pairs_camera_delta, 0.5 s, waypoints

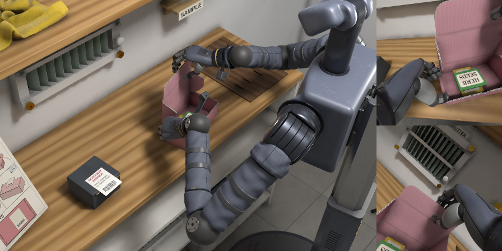R -24 -175 1860, -51 47 72, -78 -60 -16, 24, tips 15 27 124, 21 66 126, 4 67 125, -13 67 122, -27 69 110. L -30 21 1864, 17 32 93, 93 27 -26, 46, tips 16 -17 124, 21 -78 125, 4 -78 125, -13 -78 122, -27 -80 109. Base. Camera 2268, 5 -71 -70

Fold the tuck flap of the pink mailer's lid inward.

R: position x=-2 y=+0 z=+1 rotation rx=+0.1 ry=+0.3 rz=-0.3 grip=-12 thumb thumb_x=+0 thumb_y=+5 thumb_z=+0 index index_x=+0 index_y=-9 index_z=+0 middle middle_x=+0 middle_y=-6 middle_z=+0 ring ring_x=+0 ring_y=-7 ring_z=+0 little little_x=+0 little_y=-7 little_z=+0 | L: position x=-2 y=+11 z=+10 rotation rx=-0.6 ry=-0.7 rz=+0.5 grip=-3 thumb thumb_x=-14 thumb_y=-3 thumb_z=-1 index index_x=+0 index_y=+1 index_z=+0 middle middle_x=+0 middle_y=+1 middle_z=+0 ring ring_x=+0 ring_y=+0 ring_z=+0 little little_x=+0 little_y=+0 little_z=+0 | base forward=+0 left=+0 turn_left=+0.0
